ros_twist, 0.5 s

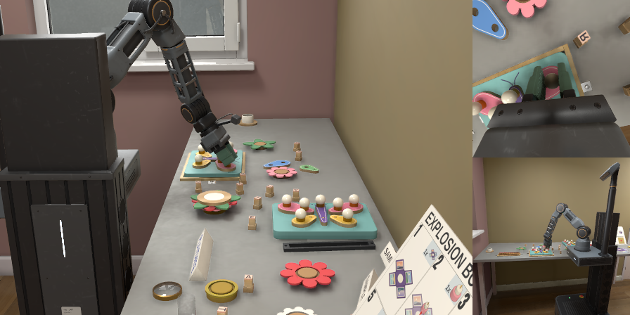R 330 -357 58, -12 -55 -83, -98 21 0, 24. Base. Camera -1394 -434 612, 95 3 -30, 3 -100 -2

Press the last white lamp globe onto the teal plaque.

twist: {linear: {x: 0.000, y: 0.000, z: 0.021}, angular: {x: 0.00, y: 0.00, z: 0.00}}
gripper: {position: 0.036}
cmd_vel: {linear: {x: 0.000, y: 0.000}, angular: {z: 0.000}}
